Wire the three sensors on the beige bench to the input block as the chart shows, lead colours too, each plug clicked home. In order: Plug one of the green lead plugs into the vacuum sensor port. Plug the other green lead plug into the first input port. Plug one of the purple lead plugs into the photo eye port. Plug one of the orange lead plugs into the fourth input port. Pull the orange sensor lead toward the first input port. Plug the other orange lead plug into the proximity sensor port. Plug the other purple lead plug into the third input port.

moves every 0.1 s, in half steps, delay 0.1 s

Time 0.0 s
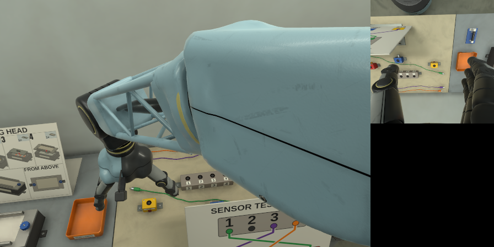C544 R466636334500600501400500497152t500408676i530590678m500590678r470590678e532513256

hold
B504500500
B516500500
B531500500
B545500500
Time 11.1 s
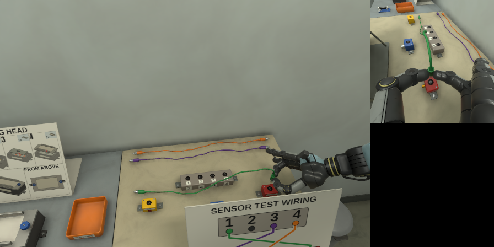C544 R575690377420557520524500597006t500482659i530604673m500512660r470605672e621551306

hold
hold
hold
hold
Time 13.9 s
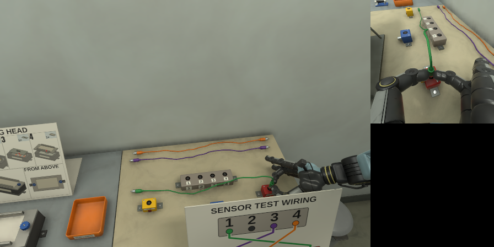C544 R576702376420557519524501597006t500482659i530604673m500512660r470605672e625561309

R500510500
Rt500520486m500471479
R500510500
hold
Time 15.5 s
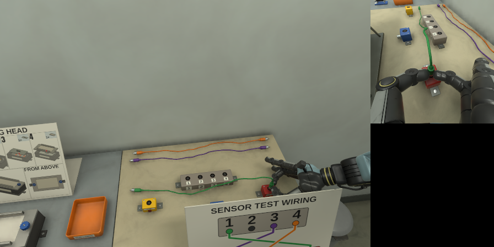C544 R576704376420557519524501597006t500482659i530604673m500511660r470605672e625562310

hold
hold
hold
hold
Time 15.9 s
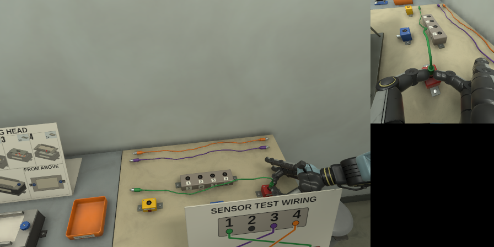C544 R576704376420557519524501597006t500482659i530604673m500511660r470605672e625562310

hold
R500504500t500514491i500502499m500480488r500502499
R500502500t500503498i500501500m500495498r500501500
Rt500499500m500500501
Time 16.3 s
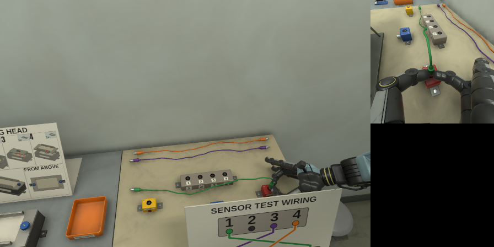C544 R576704376420557519524501597006t500482659i530604673m500511660r470606672e625562310

Rm500501500
Rt500499500m500502500r500499500
R500500500t500498500
Rt500495500i500502499m500505500r500502499
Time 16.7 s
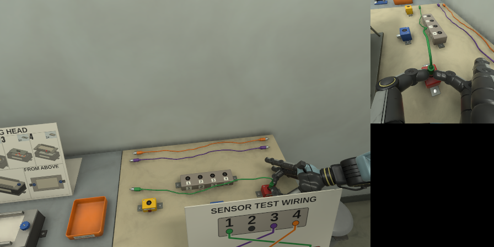C544 R576704376420557519524501597007t500481659i530604673m500512661r470605672e625562310

Rt500493500i500509494m500508500r500507496
Rt500493499i500515489m500510499r500515490
Rt500496499i500511492r500519486
Rt500499499m500505500r500514489
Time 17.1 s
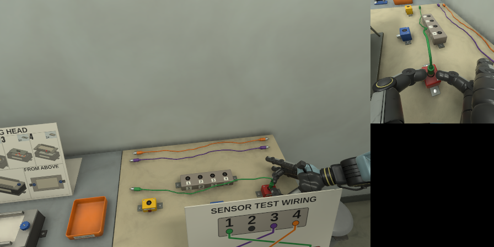C544 R576704376420557519524501597020t500475659i530611668m500519660r470608671e625562310

Ri500505496r500510492
Ri500505496r500506495
Ri500505496
Ri500505496r500502498
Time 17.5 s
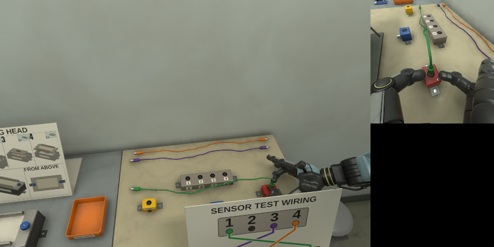C544 R576704376420557519524501597026t500474657i530615665m500523660r470623659e625562310

Ri500505496
Ri500505496
Ri500505495r500503497
Ri500504496
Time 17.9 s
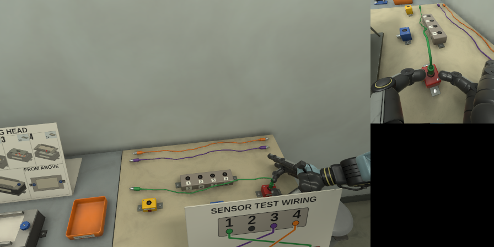C544 R576704376420557519524501597026t500474658i530620661m500524660r470622659e625562310

Ri500504496
hold
hold
hold
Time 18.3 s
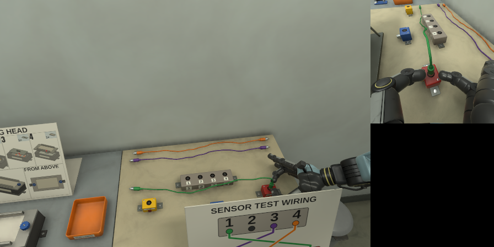C544 R576704376420557519524501597026t500474658i530620661m500524660r470622659e625562310

hold
hold
hold
hold
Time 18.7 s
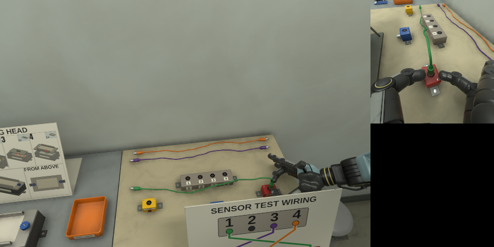C544 R576704376420557519524501597026t500474658i530621661m500524660r470622659e625562310

hold
hold
hold
hold
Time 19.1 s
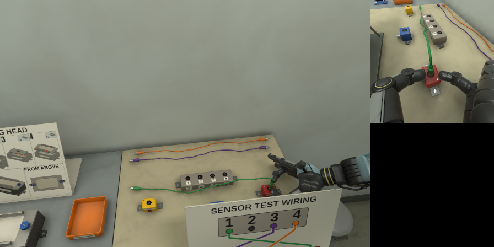C544 R576704376420557519524501597026t500474658i530621661m500524660r470622659e625562310

hold
hold
hold
hold
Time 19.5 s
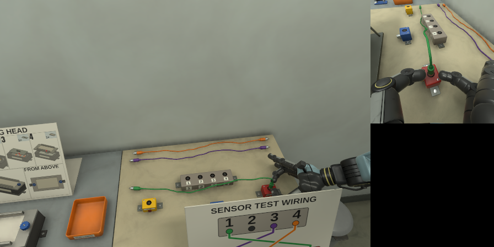C544 R576704376420557519524501597026t500474658i530621661m500524660r470622659e625562310

hold
hold
hold
hold
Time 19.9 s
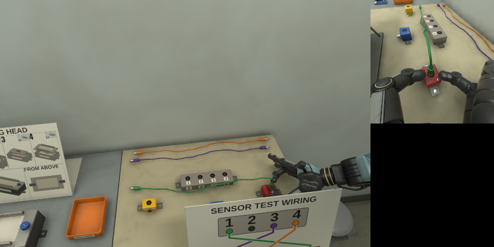C544 R576704376420557519524501597026t500474658i530621661m500524660r470622659e625562310

hold
hold
hold
hold
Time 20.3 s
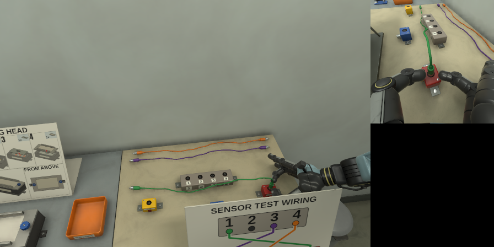C544 R576704376420557519524501597026t500474658i530621661m500524660r470622659e625562310

hold
hold
hold
hold
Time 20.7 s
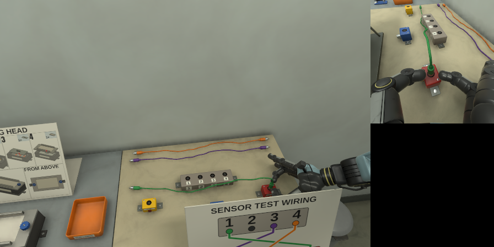C544 R576704376420557519524501597026t500474658i530621661m500524660r470622659e625562310

hold
hold
hold
hold
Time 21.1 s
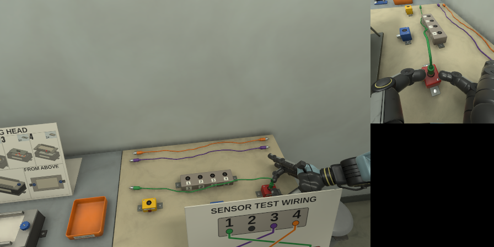C544 R576704376420557519524501597026t500474658i530621661m500524660r470622659e625562310

hold
hold
hold
hold
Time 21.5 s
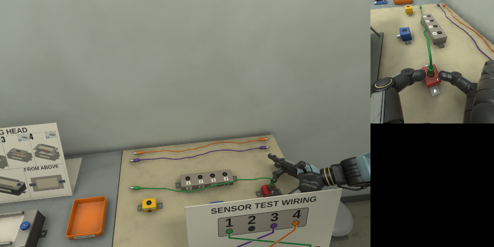C544 R576704376420557519524501597026t500474658i530621661m500524660r470622659e625562310

hold
hold
hold
hold
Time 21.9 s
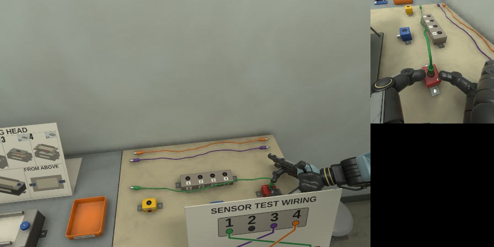C544 R576704376420557519524501597026t500474658i530621661m500524660r470622659e625562310

hold
hold
hold
hold
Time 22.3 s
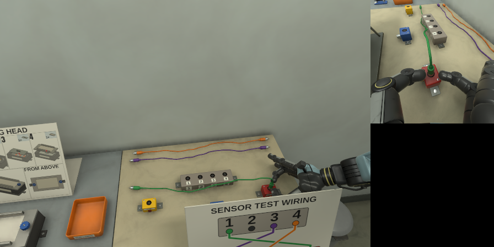C544 R576704376420557519524501597026t500474658i530621661m500524660r470622659e625562310

hold
hold
hold
hold
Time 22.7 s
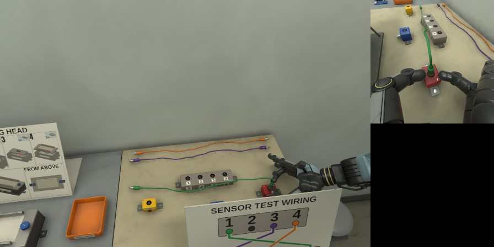C544 R576704376420557519524501597026t500474658i530621661m500524660r470622659e625562310

hold
hold
hold
hold
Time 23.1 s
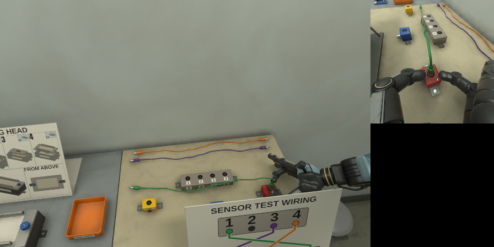C544 R576704376420557519524501597026t500474658i530621661m500524660r470622659e625562310

hold
hold
hold
hold
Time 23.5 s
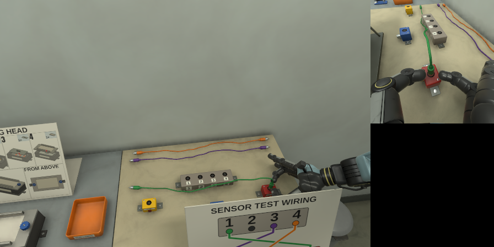C544 R576704376420557519524501597026t500474658i530621661m500524660r470622659e625562310

hold
hold
hold
hold
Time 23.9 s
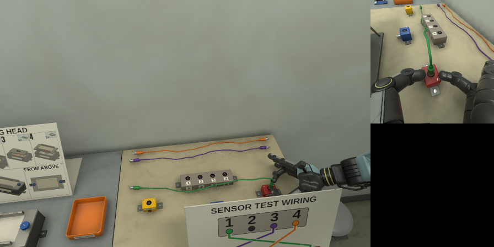C544 R576704376420557519524501597026t500474658i530621661m500524660r470622659e625562310

hold
hold
hold
hold
